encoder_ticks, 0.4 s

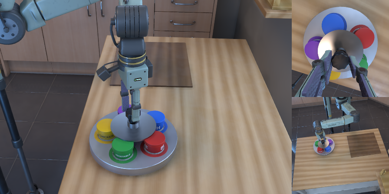R joints -9 107 84 104 -108 -92 -105, 568 -342 118, 0 0 -100, 16 -99 0, 36. Torso joints 619. Camera 478 -1016 659, 15 79 -59, 98 -17 1
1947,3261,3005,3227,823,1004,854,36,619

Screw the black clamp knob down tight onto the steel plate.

1953,3210,2967,3226,864,955,1410,27,619
